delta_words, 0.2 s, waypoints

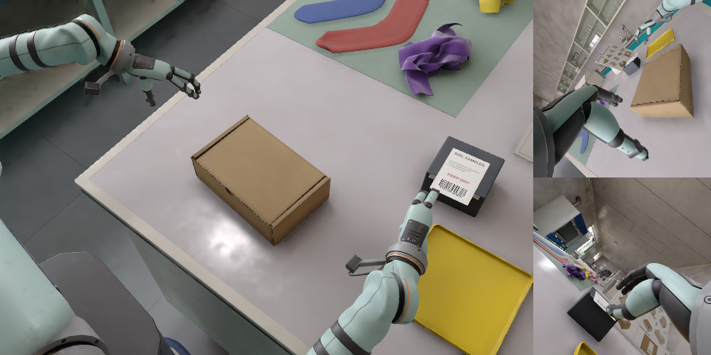R 229 800 480, 39 64 67, 31 -77 56, 30, tips 13 18 105, 18 60 106, 3 62 106. L -235 761 738, 26 97 0, -97 26 2, 81, tips 12 10 103, 18 -87 105, 4 -90 105. Base. Camera 924, -5 82 57, 100 6 0

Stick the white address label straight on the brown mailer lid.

R right 30 down 23 away 16 tipaway 7 cw 3 tipright 3 close 6t500504499i500496499m500499499 L right 0 close 1t499499500i500499499m500500500 B500500500
